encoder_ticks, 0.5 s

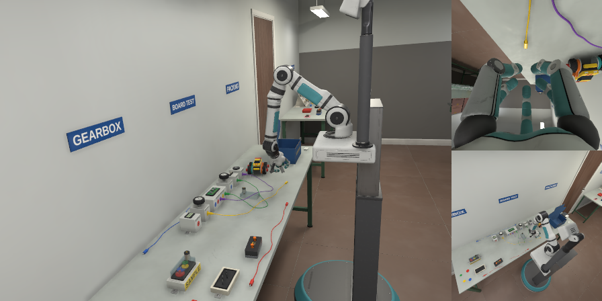R joints 1 44 127 107 -42 -48, 406 -165 137, -11 -64 -76, 48 -71 52, 36, tips 0 -26 146, 24 -8 146, 15 21 147, -15 21 146, -25 -8 147. Torso joints 833. Base. Camera -27 1761 843, 37 -89 -28, -93 -36 -8
2059,2554,3498,3271,1571,1505,36,0,-26,146,24,-8,146,15,21,147,-15,21,146,-25,-8,147,833,0,0,2048

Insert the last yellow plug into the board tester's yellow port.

2071,2555,3501,3261,1572,1510,36,0,-26,147,25,-8,146,15,21,147,-15,21,146,-24,-8,147,833,0,0,2048
